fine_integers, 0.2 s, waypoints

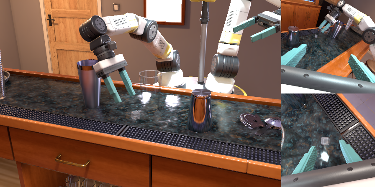R 774 -121 83, 12 49 -86, 93 -36 -7, 60. L 430 248 264, 54 -77 -34, -78 -61 13, 110. Camera 1679 286 484, -87 -33 -37, -35 94 -1
77425,-12092,8295,-22749,-15243,-5502,5986,43015,24848,26376,20003,-8640,13012,11000

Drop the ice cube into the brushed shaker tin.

77460,-11292,6779,-22671,-15332,-5463,5586,43014,24857,26373,20001,-8647,13023,11000
